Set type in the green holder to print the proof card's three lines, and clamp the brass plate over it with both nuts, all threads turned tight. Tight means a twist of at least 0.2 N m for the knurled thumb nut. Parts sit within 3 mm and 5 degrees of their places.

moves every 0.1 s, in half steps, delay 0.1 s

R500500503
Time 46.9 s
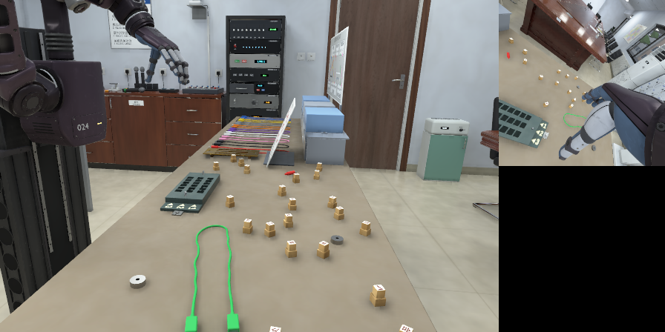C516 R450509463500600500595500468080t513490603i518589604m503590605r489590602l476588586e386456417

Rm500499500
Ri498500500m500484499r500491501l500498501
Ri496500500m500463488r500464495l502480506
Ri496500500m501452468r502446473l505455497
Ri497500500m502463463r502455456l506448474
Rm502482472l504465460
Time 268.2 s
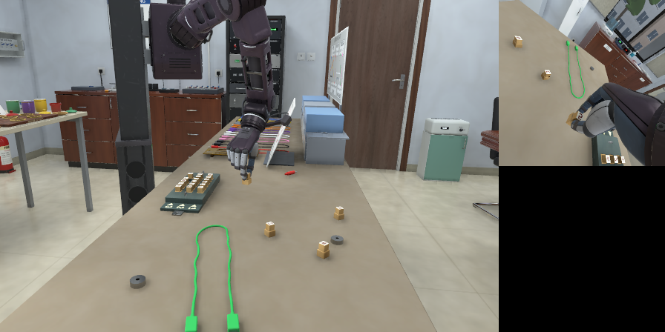C516 R496565462500600499447499415003t513527605i514550606m506537557r492535550l482534546e494465454

R410500586501564501500
R410500586501564501500
R410502586501564501500
R412506584501564501500e419576471
R416510583501564501500e431570482
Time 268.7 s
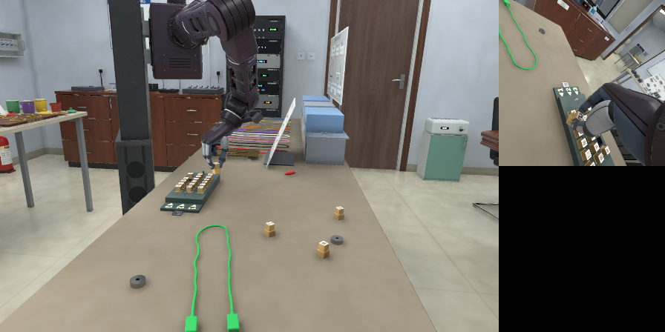C516 R475565481499600499412499453003t513527605i514550606m506537557r492535550l482534546e486476450

R419514580501564501500e451554491
R425518575501564501500e459544497
R438528560500558503500e458542498
R459540541501544501500
R481544520501526501500
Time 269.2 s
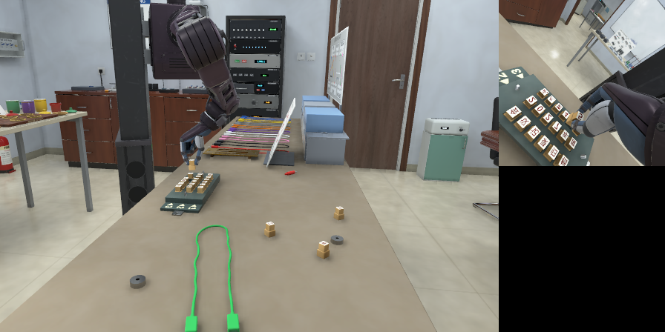C516 R456569499498600500400498503003t513527605i514550606m506537557r492535550l482534546e472491447

R494538508500512500500
R501524504500504500500
hold
R500502503
hold
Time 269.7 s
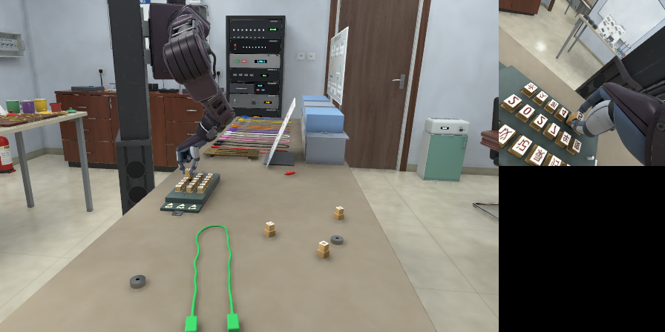C516 R454577501498600501401498515003t513527605i514550606m506537557r492535550l482534546e466497448

hold
R501500501
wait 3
Rt502506499
R501504501499502501500
R503506500500504503500
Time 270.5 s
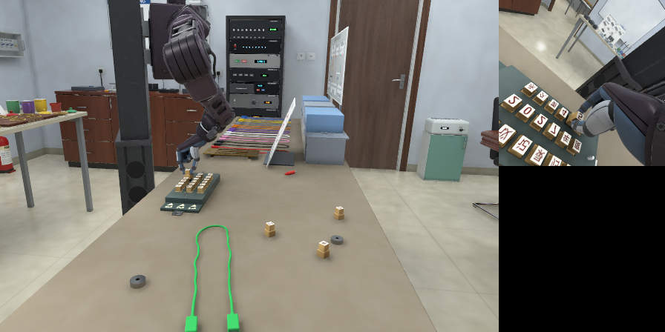C516 R454577501498600501401498515003t513527605i514550606m506537557r492535550l482534546e466497448

R501510501500504503500
R501510501
R500512503e503508503
R501512501e508504503
R503514500e506506503
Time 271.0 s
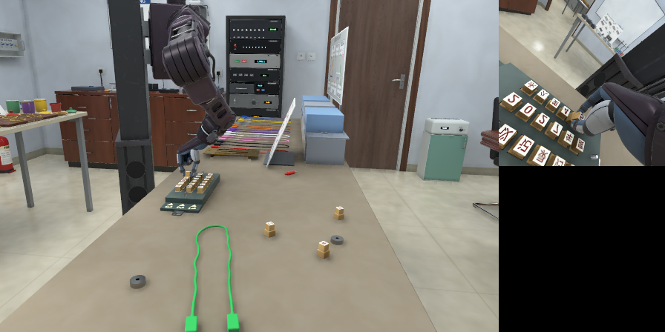C516 R454579502496600501402496517003t513528605i513550606m506537557r492535550l482534546e465499448

R501496499e496496498
Re494496497
hold
hold
hold
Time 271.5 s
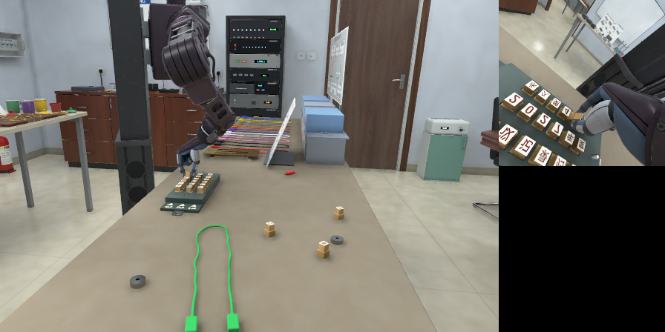C516 R454579501496600501402496517003t514528605i513551606m506537557r492535550l482534546e465499448

hold
R501496501t500505499
R501492501
R500492500507500499500
R499494499517500498500
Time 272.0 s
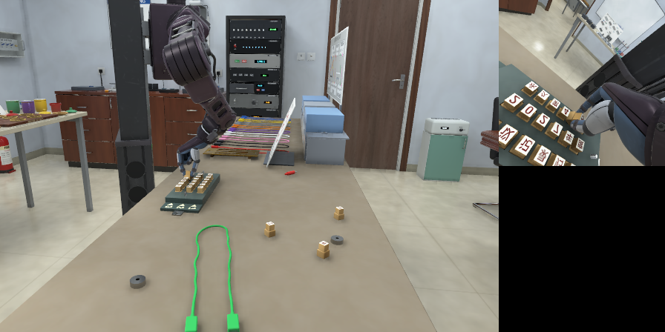C516 R454578501496600501401496517004t513527605i514550606m506537557r492535550l482534546e466498448

R497498497528500495500
R499498496538502494500
R499498496544502495500
R500500494544502492500
R500500494537500493500
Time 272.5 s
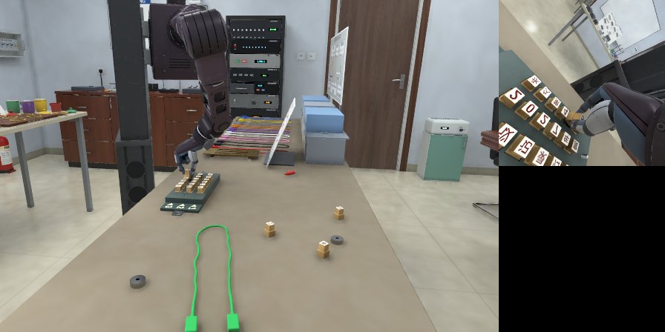C516 R454577501500596528401495516004t513527605i514550606m506537557r492535550l482534546e475485447

R500500494524500494500e521480505
R501500499513500496500
hold
R500500503503500500500
R500500503
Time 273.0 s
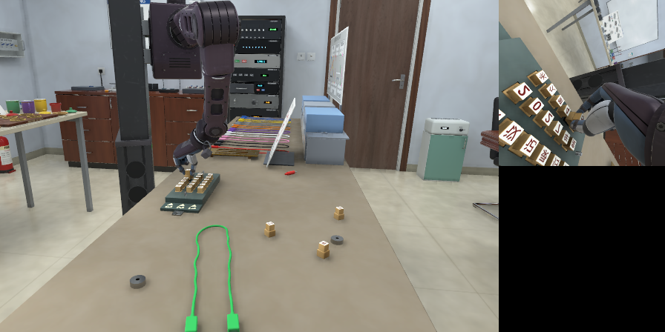C516 R454577500504591542401497516004t513527605i514550606m506537557r492535550l482534546e481480448

hold
hold
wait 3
R500502503499498499500
R498504504499494496500
R500508506499492496500
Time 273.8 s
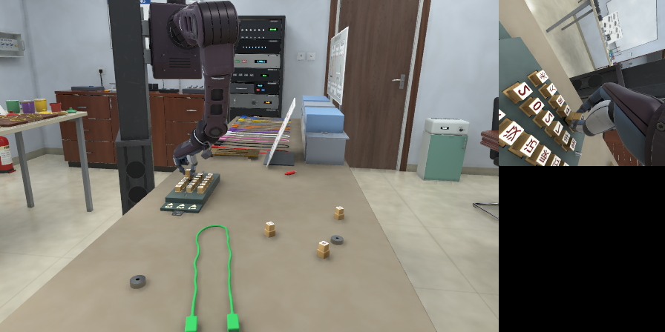C516 R454577500504590543401496516004t513527605i514550606m506537557r492535550l482534546e481480448

R500510506
R500512503
R500512503
R501498504t500506498
hold
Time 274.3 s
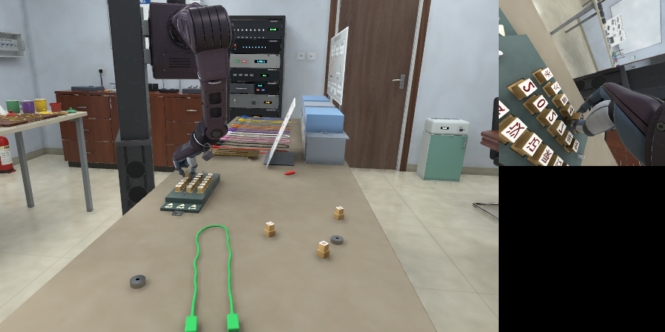C516 R454579500504591542401498512004t513527605i514550606m506537557r492535550l482534546e477483447

hold
hold
hold
hold
R499500501
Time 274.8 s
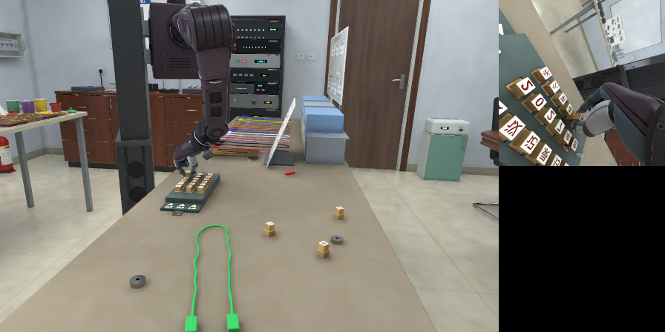C516 R454578501504591542401498513004t513527605i514550606m506537557r492535550l482534546e478482447

R499500501497500497500
hold
R499498501496500498500
hold
R500500503
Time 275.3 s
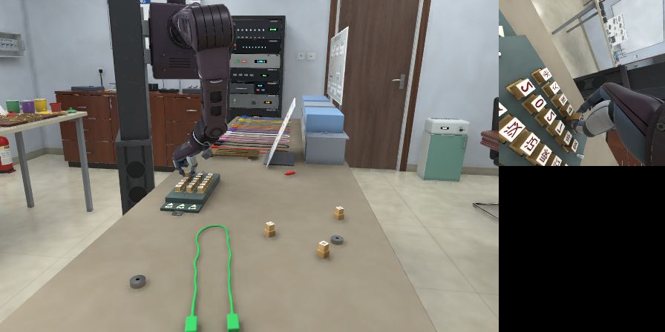C516 R454578500505591541401500512004t513527605i514550606m506537557r492535550l482534546e478482447

R500504503
R500508503
R500512503
R500512503e490512501
R500510503
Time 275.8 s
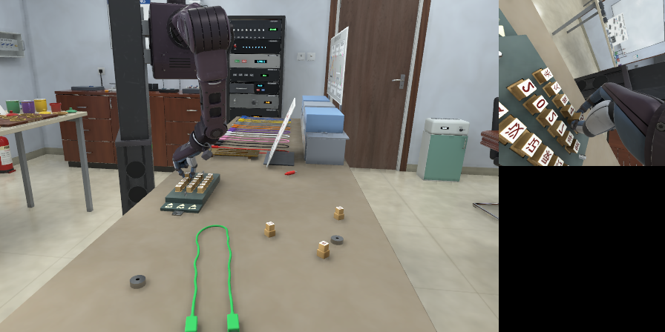C516 R453580500505591540401500512004t513527605i514550606m506537557r492535550l482534546e476483447

hold
hold
hold
R501504504497502500500
R501506504496502501500
R501508504496502501500
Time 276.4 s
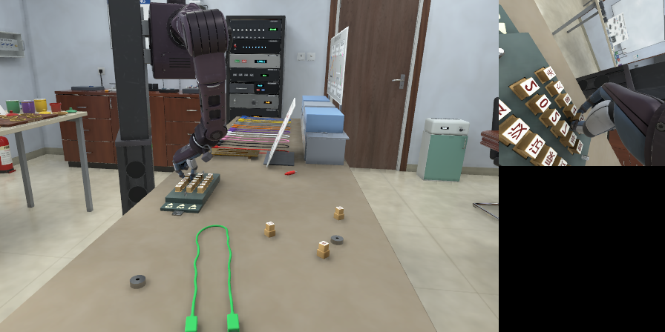C516 R453581500505592540401500513004t513527605i514549606m506537557r492535550l482534546e476484447

R500500503500500500500
R501500501503500497500
hold
hold
hold
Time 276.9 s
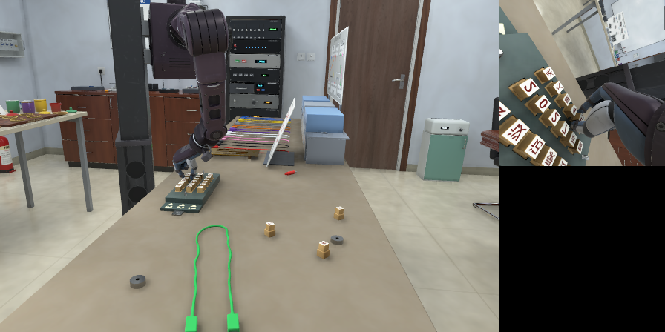C516 R453581500505592540401500513004t513527605i514549606m506537557r492535550l482534546e476484447

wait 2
R500502503499500501500
R501502504497502503500
hold
R501502504
R501502504t502507498
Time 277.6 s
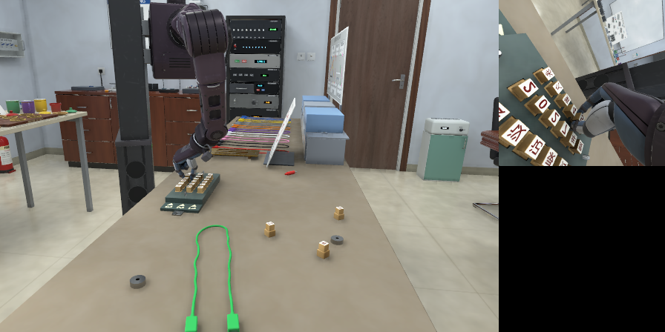C516 R453581500505592539401499514004t513527605i514549606m506537557r492535550l482534546e475485447

hold
hold
R500500503
hold
hold
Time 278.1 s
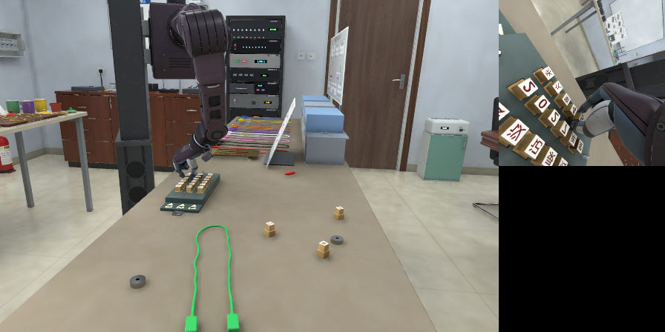C516 R454581500505592539401499514004t513527605i514550606m506537557r492535550l482534546e475485447

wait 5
Rt501505499i500496499
Rt500502500i500498500
Rt500499500i500501500
Rt500497500i500503500
Rt500495500i500505500
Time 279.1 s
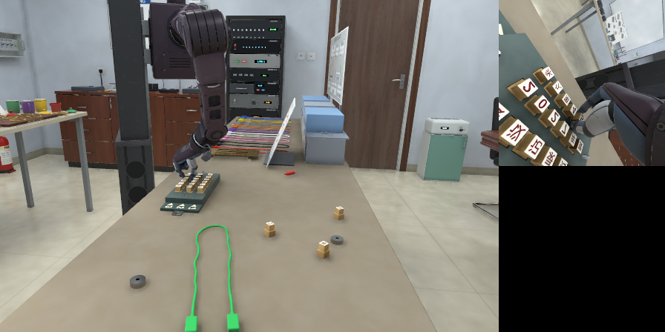C516 R453581500505592539401499514005t513526605i513550606m506537557r492535550l482534546e475485447

Rt500495499i499507499m500500502r500500502l500500501
Rt500495499i499507499m500499503r500499504l500499502
Rm500499503l500499503
R501498501i500501500m500499503
R503484503t500498501i500498501r500500502l500499502
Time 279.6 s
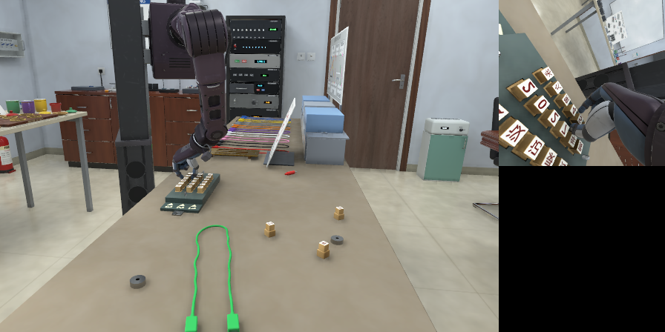C516 R453581501505592539401499514012t513522604i513558605m506537559r492534553l482533548e475485447

R504466507500504500500t500498501m499500502l500500501
R513460532504522502500t500499501i500498500l500500501
R524464562513544502500t500502500
R533474583520558504500t500503500
R540480588521562505500
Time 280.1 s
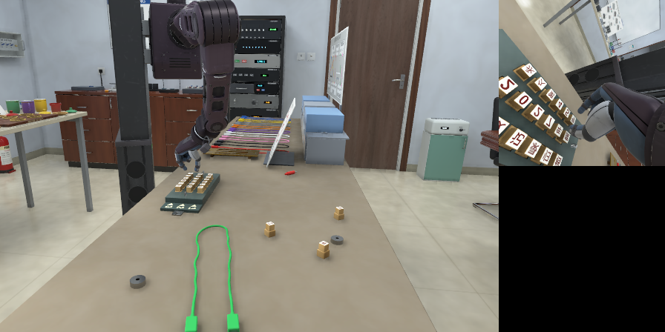C516 R456574506509591541404498527013t512520605i513556605m505536562r492534555l482533550e481479448

R546480588522560507500
R550478587522558509500
R557472591524558514500
R561468599525562518500
R564464604526562522500
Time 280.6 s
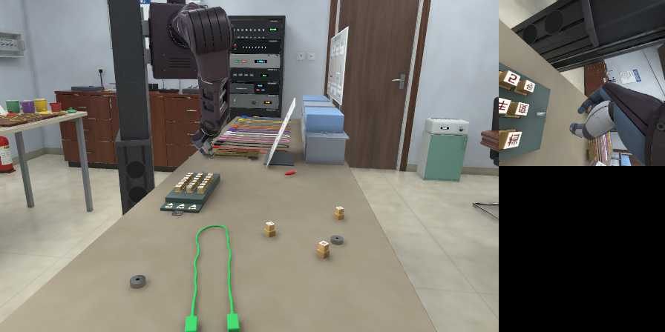C516 R467569525525585547428484567010t513523604i513556605m505536562r492534555l482533550e476484447

R567464607526560525500
R565462614526556531500
R562462620525552536500
R552464624521544540500
R540468623517538542500
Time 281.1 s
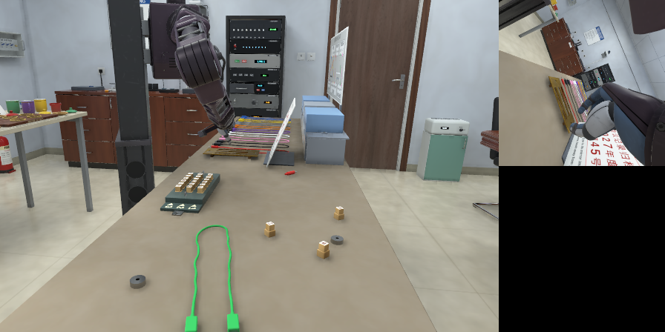C516 R482560550529581550473457586010t513523604i513556605m505536562r492534555l482533550e472502451

R524474633510530546500e566600586
R509484639501522551500e568606609
R486502638485512549500e575600635
R469524632470504544500
R460548607452496531500
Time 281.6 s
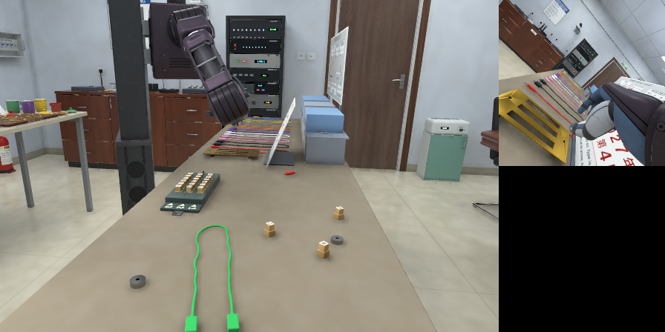C516 R487556580509587548512451586010t513523604i513556605m505536562r492534555l482533550e488525473

R462566573439492516500
R476568536436492502500
R493560510445494491500
R503546497462496489500
R504534496479498492500
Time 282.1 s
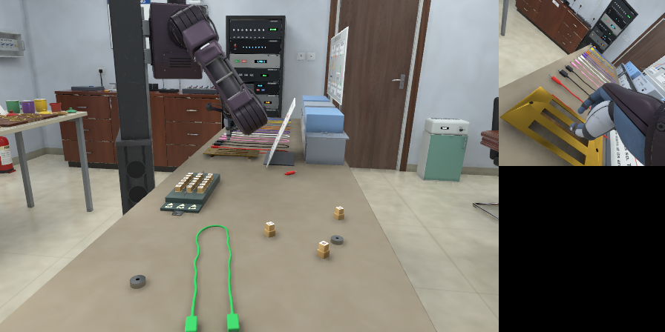C516 R480570594497600507513493599010t513523604i513556605m505536562r492534555l482533550e500536504

R503520500492500497500
R501510501
hold
hold
hold
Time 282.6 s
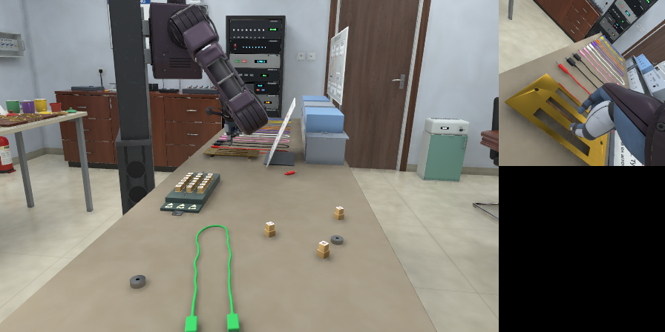C516 R481575594500600498512502599010t513523604i513556605m505536562r492534555l482533550e500537508

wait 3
Rt500498500i500503500m500500501
Rt500486502i499517500m500503510r499500505l501499501
Rt499468499i499537495m499523530r498508525l501499513
Rt499457491i501546487m498556533r495538541l497518535
Rt499460485i503537485m497568519r497565532l492552534
Rt499474486m500552502r497565512l491573507
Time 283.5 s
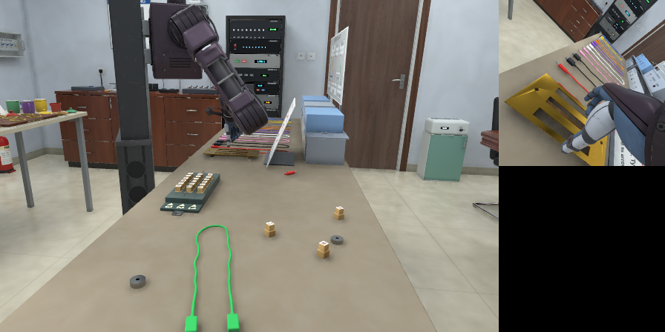C516 R481575594500600498512502599080t512488602i513596599m503568597r489550590l482537574e500537508

Rt501487490i504509494m501525494r501541495l493557488
Rm501511495r502516494l498527482
Rt501498497r502510494l501507492
R499512501l501503496
R499530499m500501499l500503496
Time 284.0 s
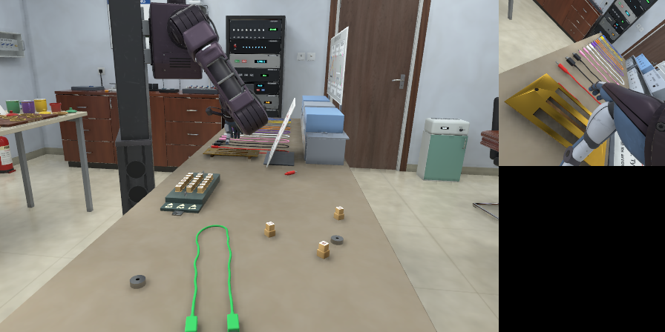C516 R481575594500600498512502599080t512469589i517610590m503610591r489608590l474603573e500537508

R499546499
R499550499
R500544500500502500500e492506497
R499534501
R500524503
